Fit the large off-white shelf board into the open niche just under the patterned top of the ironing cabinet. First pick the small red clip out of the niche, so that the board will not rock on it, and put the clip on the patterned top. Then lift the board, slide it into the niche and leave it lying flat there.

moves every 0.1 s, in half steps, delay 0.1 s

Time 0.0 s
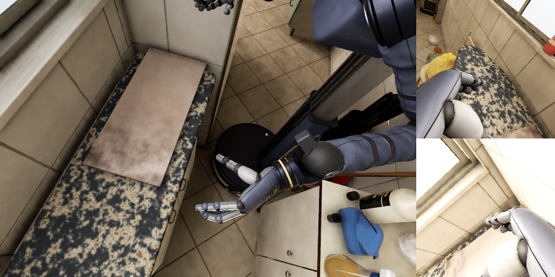C564 R512583387439540432438529573096t515488623i521606624m504606625r487607622l472604602e571606463 L515608277417545533535495594096t515512623i521394624m504394625r487393622l472396602e641590305

hold
R501510498502498497500
R506554492510490487500
R521626483522478471500
R550702480531466456500
R596756490533456440500
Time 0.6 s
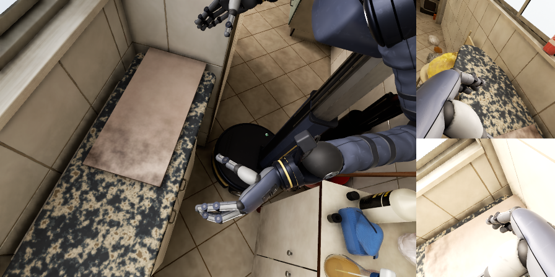C564 R518610384460561431433532567096t515488623i521606624m504606625r487607622l472604602e580609467 L515608276417545533535495594096t515512623i521394624m504394625r487393622l472396602e640590305

R651784509530452427500
R699774529521452423500
R724732545513460427500
R711674553507470438500
R664612545504480455500
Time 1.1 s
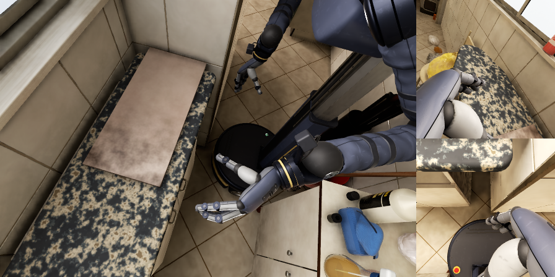C564 R567672390528575440440563550096t515488623i521606624m504606625r487607622l472604602e603611477 L515608277417545533535495594096t515512623i521394624m504394625r487393622l472396602e640590305

R592556527501490476500
R533518510502496491500
R506502502
hold
hold
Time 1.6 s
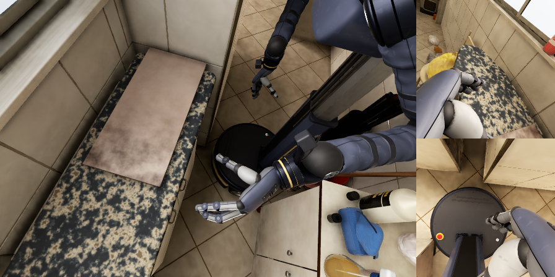C564 R585683395544569443447571546096t515488623i521606624m504606625r487607622l472604602e612609480 L515608277417545533535495594096t515512623i521394624m504394625r487393622l472396602e640590305

hold
Li499500500m500510500r500504501
Li497500500m500534493r500524499l501512505
Li495500500m501555471r501558481l505543504
Li495500500m502549457r502559455l507563480
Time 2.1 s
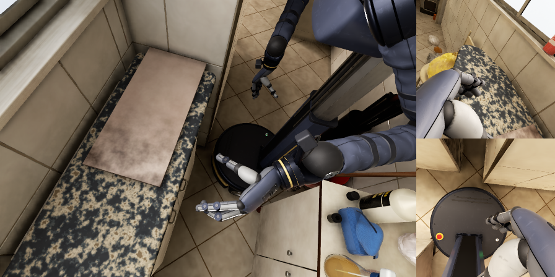C564 R585683395544569443447571546096t515488623i521606624m504606625r487607622l472604602e612609480 L515608277417545533535495594091t515512623i519394624m504418622r487410622l473403606e640590305

Lm502527462r502538451l505550456
Lm501508480r502511468l503522458
Lm501503492
Lm500500495
Lm500500496r500500498l501500498
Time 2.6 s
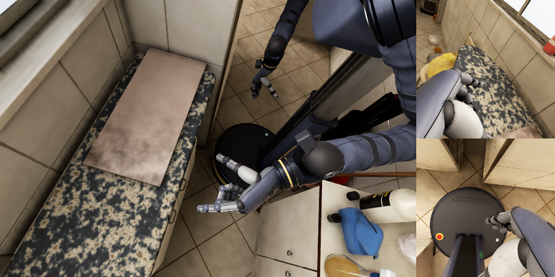C564 R585683395544570443447571546096t515488623i521606624m504606625r487607622l472604602e612609480 L515608277417545533535495594071t515512623i515395624m506457577r490461571l479462563e640590305

Lr500500498l500500498
Lm500500499r500500498l500500498
L499498502497500500500r500500498
L492492501492504504500r500500498l500500499
L484482501484508508500
L478474503473510512500l500499499
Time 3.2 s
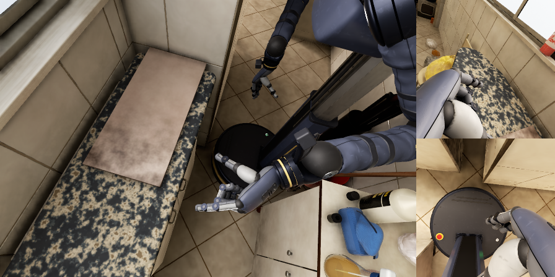C564 R585683395544570443447571546096t515488623i521606624m504606625r487607622l472604602e612609480 L513607277417545533537499593072t515512623i515395624m506457575r490461567l479462561e640590305

L471464508465514516500r500499499e488508486
L465456516457518520500e484506478
L461448528449522524500e480508477
L460442540441526531500e477510477
L462440554435530533500
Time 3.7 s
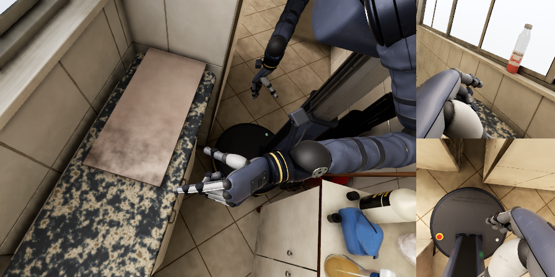C564 R585683395544570443447571546096t515488623i521606624m504606625r487607622l472604602e612609480 L503593283413540530548549573072t515512623i515395624m506457575r490460566l479461560e635593299

L467442570428534536500
L475446586425538539500
L485456599421542541500e464512468
L498472612419546544500e462514471
L510490618419550544500e461510468
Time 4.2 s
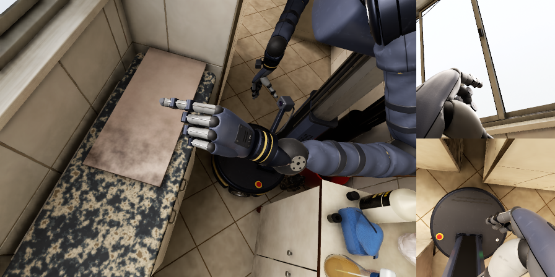C564 R585683395544570443447571546096t515488623i521606624m504606625r487607622l472604602e612609480 L498580305412531535537593510072t515512623i515395624m506457575r490460566l479461560e628595292

L524510617419552544500e459506464
L536532611420556542500e459504464
L546550598423558542500e458502466
L553564578427558537500e460498467
L556574558432558534500e459498469
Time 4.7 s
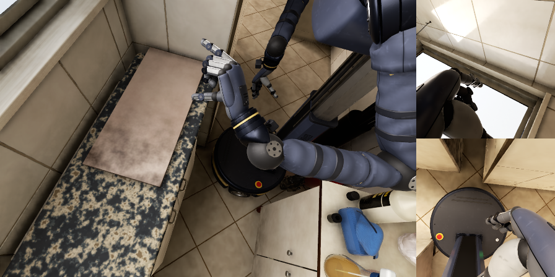C564 R585683395544570443447571546096t515488623i521606624m504606625r487607622l472604602e612609480 L508588335422529556482575436072t515512623i515395624m506457575r490460566l479461560e617597284

L557580538435558529500e459498469
L554580518442556524500e462496471
L549576502448552518500e464494475
L543568490455546513500e467494477
L536558482461540508500e473494479
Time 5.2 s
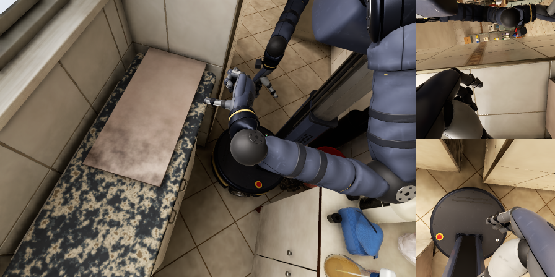C564 R585683395544570443447571546096t515488623i521606624m504606625r487607622l472604602e612609480 L523610342446547570432525431072t515512623i515395624m506457575r490460566l479461560e607596277

R500500500 L530546480468532506500e477496485
L522534481476526505500e481496488
L514524485483518502500e486498492
L507512490489510502500e492498494
L504504495
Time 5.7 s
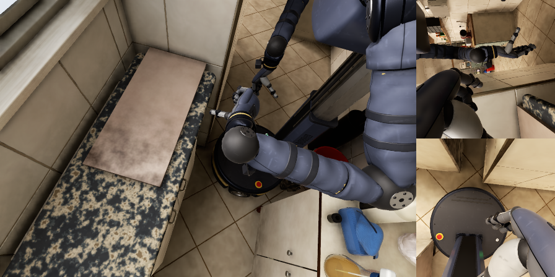C564 R585683395544570443447571546096t515488623i521606624m504606625r487607622l472604602e612609480 L530620337460561569416506446072t515512623i515395624m506457575r490460566l479461560e602595274

hold
hold
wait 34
R500504500 L500504500
R500510500e493508502 L500510500e499510502
R500516500e493516502 L499516502e497520500
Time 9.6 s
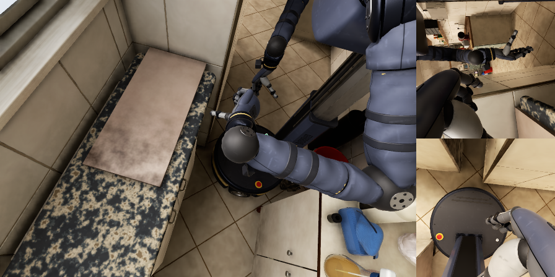C564 R585683395544570443447571546096t515488623i521606624m504606625r487607622l472604602e612609480 L531621336460562568416505446072t515512623i515395624m506457575r490460566l479461560e602595274

R500522500e499524502 L499522502e498526499
R500528500e500530500 L500528500e498530499
R500534500e500536500 L503534500e500536500
R500540500e500540500 L500540500e500540500
R500546500e501542498 L500546500e500542500
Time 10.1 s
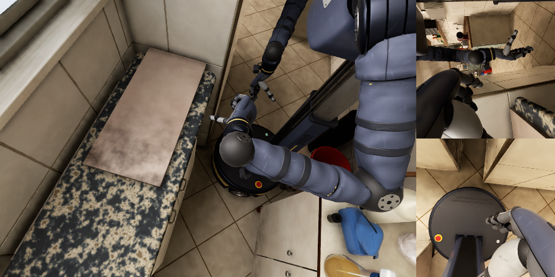C564 R585691395544570443447571546096t515488623i521606624m504606625r487607622l472604602e611618481 L531629337460562568416505447072t515512623i515395624m506457575r490460566l479461560e602605274

R500552500e500544497 L500552500e499542502
R500550500e500542497 L500550500e500544503
R500542500e500540500 L500542500e499542502
R500538500e500540500 L500538500e498540499
R500538500e500540500 L500538500e498540499
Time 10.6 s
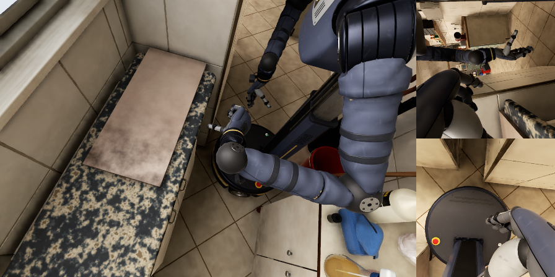C564 R585704395544569443447571546096t515488623i521606624m504606625r487607622l472604602e611630480 L530642337460561568416505446072t515512623i515395624m506457575r490460566l479461560e602617274

R500540500e500540500 L500540500e498540499
R500542500e500540500 L500542500e500540500
R500540500e500540500 L500540500e500540500
R500540500e500540500 L502540501e500540500
R502538501e502540501 L500538500e498540499
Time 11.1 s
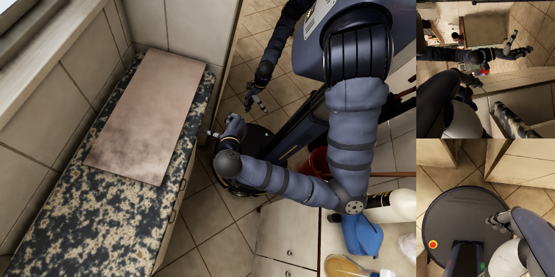C564 R585716395544569443447571546096t515488623i521606624m504606625r487607622l472604602e611641480 L530653337460561568416505446072t515512623i515395624m506457575r490460566l479461560e602628274

R502542501e502540501 L500540500e500542500
R500542500e500540500 L500540500e500542500
R500538500e500540500 L500540500e500540500
R500536500e500540500 L500538500e498540499
R500542500e500542500 L500542500e500542500
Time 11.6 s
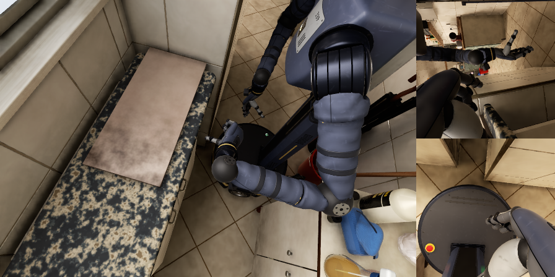C564 R585726395544569443447571546096t515488623i521606624m504606625r487607622l472604602e611650480 L530664337460561568416505446072t515512623i515395624m506457575r490460566l479461560e602637274

R500542500e500542500 L500542500e500542500
R500544500e500542500 L500542500e500542500
R500542500e500542500 L500542500e500542500
R500540500e500542500 L500540500e500542500
R500542500e500542500 L500542500e500542500
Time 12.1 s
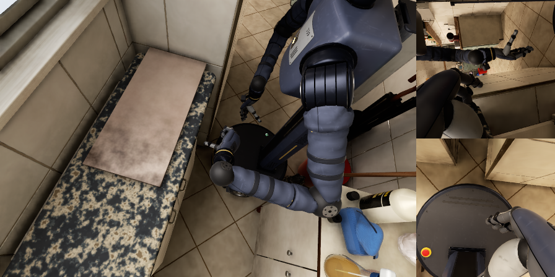C564 R585738395544569443447571546096t515488623i521606624m504606625r487607622l472604602e611664480 L530676337460561568416505446072t515512623i515395624m506457575r490460566l479461560e602651274

R500542500e500542500 L500540500e498542499
R500542500e500542500 L500542500e500542500
R500540500e500540500 L500540500e500542500
R500540500e500540500 L502542501e500540500
R500542500e500540500 L500542500e500540500
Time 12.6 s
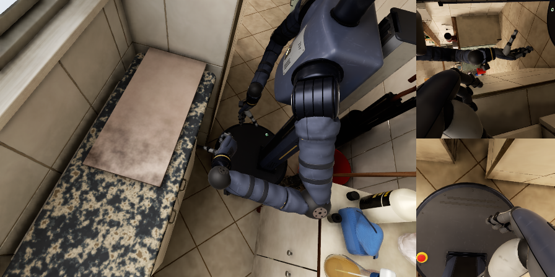C564 R585749395544569443447571546096t515488623i521606624m504606625r487607622l472604602e611673480 L530687337460562568416505446072t515512623i515395624m506457575r490460566l479461560e602660274

R500540500e500540500 L500540500e498540499
R500538500e500540500 L500538500e498540499
R499538502e500540500 L500538500e500540500
R500540500e500540500 L500538500e500540500
R502542501e500540500 L500540500e500540500
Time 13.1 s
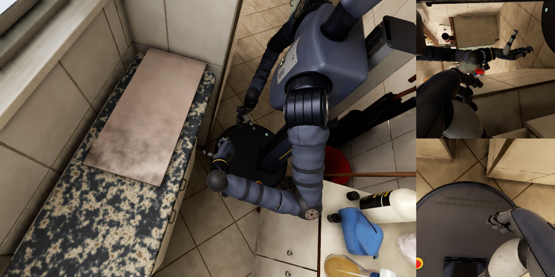C564 R584760395544570443447571546096t515488623i521606624m504606625r487607622l472604602e611684480 L530698337460562568416505446072t515512623i515395624m506457575r490460566l479461560e602671274

R500542500e500540500 L500542500e500542500
R500540500e500540500 L500540500e500542500
R500538500e500540500 L500540500e500540500
R500538500e500540500 L500540500e500540500
R500540500e500540500 L500540500e500540500
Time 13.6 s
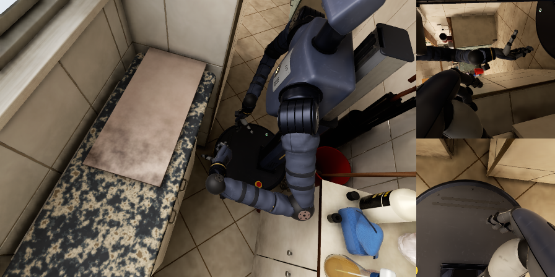C564 R585771395544569443447571546096t515488623i521606624m504606625r487607622l472604602e611695480 L530709337460561568416505446072t515512623i515395624m506457575r490460566l479461560e602682274

R500540500e500540500 L500538500e500540500
R500534500e500540503 L500534500e498540499
R500528500e499538504 L502528501e498538496
R500522500e500528503 L502522501e498528499
R500514500e500516500 L500514500e500516500
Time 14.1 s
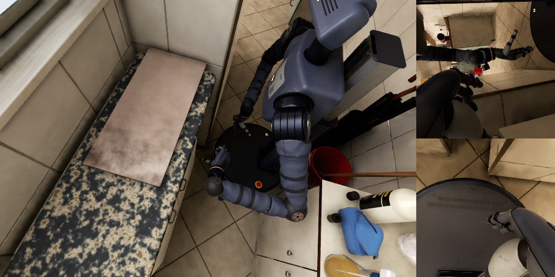C564 R585781395544570443447571546096t515488623i521606624m504606625r487607622l472604602e611706481 L531719337460561568416505447072t515512623i515395624m506457575r490460566l479461560e602693274

R500508500e500506500 L500508500e499508502
hold
hold
hold
hold
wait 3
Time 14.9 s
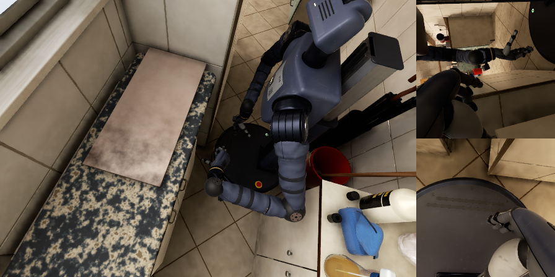C564 R585783395544570443447571546096t515488623i521606624m504606625r487607622l472604602e611709481 L531721337460562568416505446072t515512623i515395624m506457575r490460566l479461560e602695274

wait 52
L480502507500502500500t500498501i500506502
L459504514t500490502i500516502
L439506521500504500500t500488501i500516501
L427506527500506500500t500487501i500511500
L421504528i500510499
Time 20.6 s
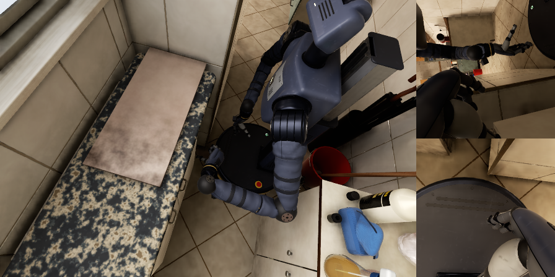C564 R585783395544570443447571546096t515488623i521606624m504606625r487607622l472604602e611709481 L523722340462561569415505448057t515505624i515409626m506457575r490460566l479461560e592698274

L424504527500504500500i500512500e415518519
L426502524t500497498i500512500e419516524
L430500522500502500500t500493499i500505500e426512524
L431500521t500490500i500503500
L433500522500502500500t500489500
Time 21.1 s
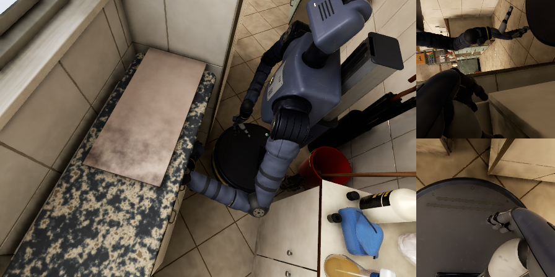C564 R585783395544570443447571546096t515488623i521606624m504606625r487607622l472604602e611709481 L502722347465562571413506452038t515493624i515424625m506457574r490460566l479461560e568702279

L434500520t500497500i500505500
L433500519t501484498i502519496m500500498r500500498l500500498
L431500521499502502500t500496500i500499500m500499500r499500500l500500499
L433500522t501488498i501507498m500500499r500500499
L434500520t499504501i499490502m500500501r500500501l500500501e440492542
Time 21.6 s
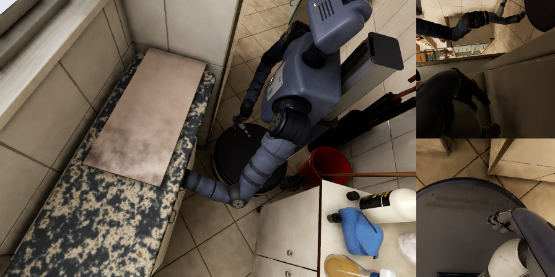C564 R585783395544570443447571546096t515488623i521606624m504606625r487607622l472604602e611709481 L483723353466562571412506453016t516477624i516436624m506457573r490460565l479461559e549701287

L435500519500500500500i499494501e442490544
L441498518
L451500515500502500500t500502500
L462500511
L474500508
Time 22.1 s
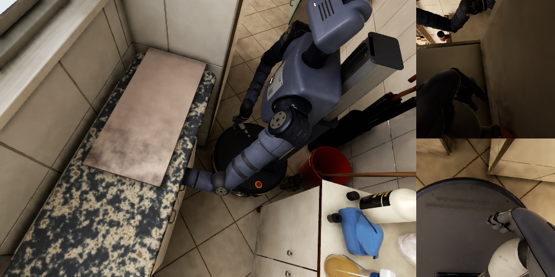C564 R585783395544570443447571546096t515488623i521606624m504606625r487607622l472604602e611709481 L467723359468562572411506455025t515481625i515426626m506457574r490460566l478461560e534698298

L488500503
hold
hold
hold
L500494500506500505500t500503500i500496500
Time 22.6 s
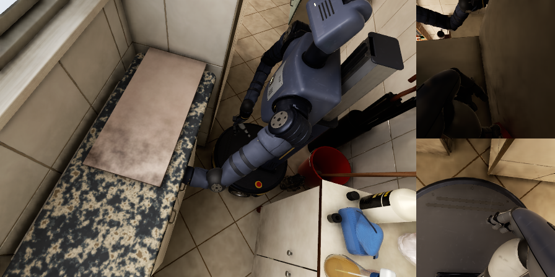C564 R585783395544570443447571546096t515488623i521606624m504606625r487607622l472604602e611709481 L463723360468562572411506455025t515481624i515426626m506457574r490460566l478461560e531696300

L498490499511500508500t500508500i500492500
L497490498511500508500
L492492501511502506500
L483494502
L478498503502500501500
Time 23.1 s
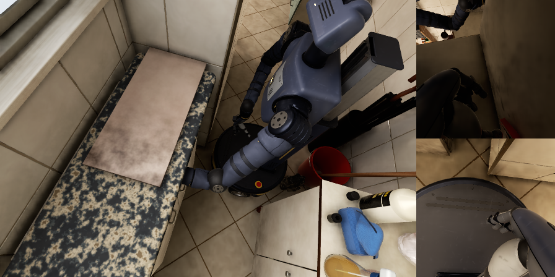C564 R585783395544570443447571546096t515488623i521606624m504606625r487607622l472604602e611709481 L462720360465553577410505456036t515488624i515418625m506457574r490460566l478461560e530696301

L475500503
L475500503
L480500500
L487500500
L493502502496500499500
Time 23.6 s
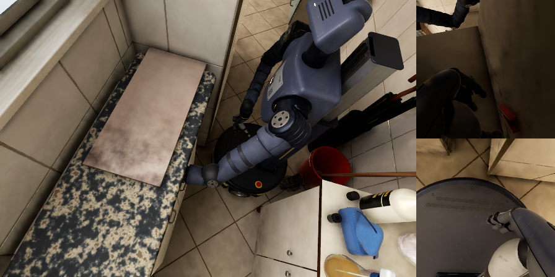C564 R585783395544570443447571546096t515488623i521606624m504606625r487607622l472604602e611709481 L456720361465553577410505456036t515489624i515418625m506457574r490460566l478461560e525693304

L499508502492500497500
hold
L500502500497500498500
hold
L500500500500500500500
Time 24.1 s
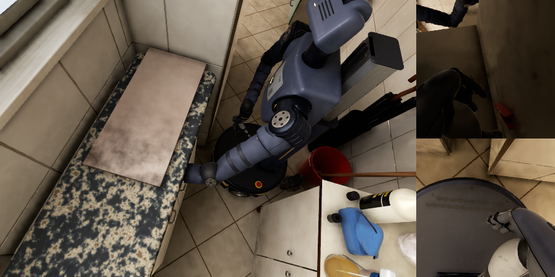C564 R585783395544570443447571546096t515488623i521606624m504606625r487607622l472604602e611709481 L455722361466556575410505456036t515489624i515418625m506457574r490460566l478461560e524692304

hold
L500504500
L500510500
L500512500
L500510500
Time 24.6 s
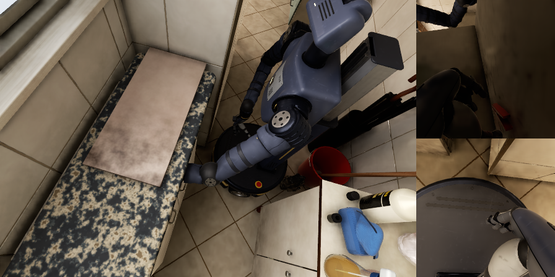C564 R585783395544570443447571546096t515488623i521606624m504606625r487607622l472604602e611709481 L455723361466556575410505456036t515489624i515418625m506457574r490460566l478461560e524692305

L500510500
L500512500
L500512500
L500510500
L500512500
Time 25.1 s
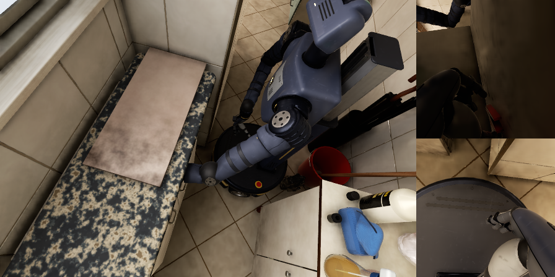C564 R585783395544570443447571546096t515488623i521606624m504606625r487607622l472604602e611709481 L455726361466556575410505456036t513488624i515418625m506457574r490460566l478461560e524692305

L500512503
L500498500t505501500
L500498500t506501500
Lt506500500
hold
